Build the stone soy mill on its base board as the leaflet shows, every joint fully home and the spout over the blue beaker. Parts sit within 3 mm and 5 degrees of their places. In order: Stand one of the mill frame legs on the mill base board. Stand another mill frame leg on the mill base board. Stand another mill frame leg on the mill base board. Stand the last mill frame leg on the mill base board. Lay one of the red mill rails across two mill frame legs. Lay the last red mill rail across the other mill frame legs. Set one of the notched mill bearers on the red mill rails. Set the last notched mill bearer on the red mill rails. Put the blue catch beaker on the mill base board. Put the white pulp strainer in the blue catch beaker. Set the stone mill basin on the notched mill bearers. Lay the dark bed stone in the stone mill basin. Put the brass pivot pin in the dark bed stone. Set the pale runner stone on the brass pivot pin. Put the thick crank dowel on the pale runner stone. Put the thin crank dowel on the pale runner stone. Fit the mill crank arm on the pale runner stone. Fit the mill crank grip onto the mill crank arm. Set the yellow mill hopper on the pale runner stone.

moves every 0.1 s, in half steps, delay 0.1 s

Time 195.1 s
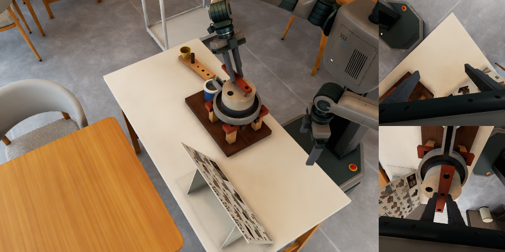C554 R541744479526585455587500550025e540701591 L597757405500600500494500400128e671686361

R503514501
R503514501
R503514501
R503512501
R503512501
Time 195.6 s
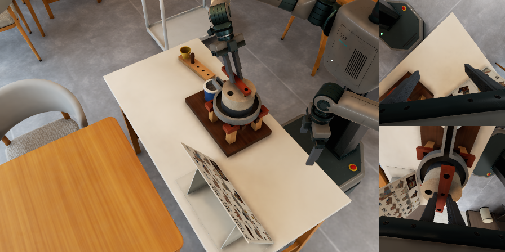C554 R541747479526585455587500550025e540703592 L597757405500600500494500400128e671686361

R500512500
R500514500
R501514502
R503514501
R503512501
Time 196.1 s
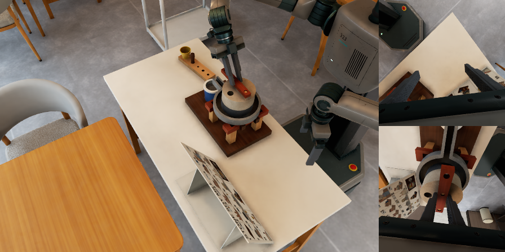C554 R541750479526585455587500550025e540704592 L597757405500600500494500400128e671686361

R503510501
hold
hold
R503500501500500500510 L486482520505506507497
R503498501500500500519 L466468545508514514470
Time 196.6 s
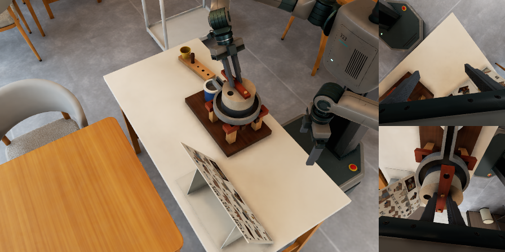C554 R541751479526585455587500550025e540705592 L597757405499600500494500400127e670686361

L438454579514526525500
R501494504 L415448608520538535460e458500514
R496476512 L402448623525546542460e452508514
R488458526 L396450632529550547460e452520510
R474440555503498503500 L397454634531552548460e451534506
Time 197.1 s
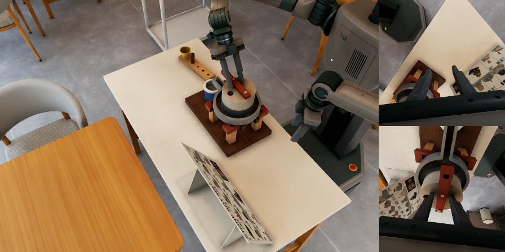C554 R541750480526585455587500550044e540704593 L583749422482598513473508404044e663686364

R460434586507498506500 L399458633532554550470e448548503
R445446620512496508500 L399460633533554552500e442558505
R437466644514494509503 L399464633533554552500
R431488661517494511500e532502573 L399468637533554552500
R429504667518494513505e532510573 L399476637532552550500
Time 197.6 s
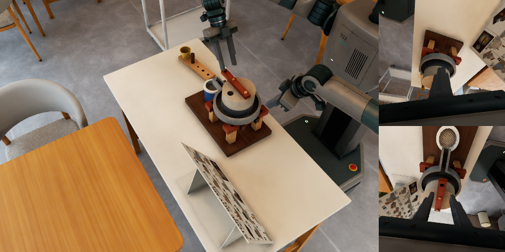C554 R531740499523589460586501552047e545702605 L563741448463582542437511423000e651696366

R428518669520492514500e534512571 L403488632529546547500
R430530668523492515500e531520565 L415502618527540541500
R430542668523492515500e529522558 L436520591521530533500
R433550665524492517503e530524557 L459532561516522524500
R434558662525492516500 L478528532
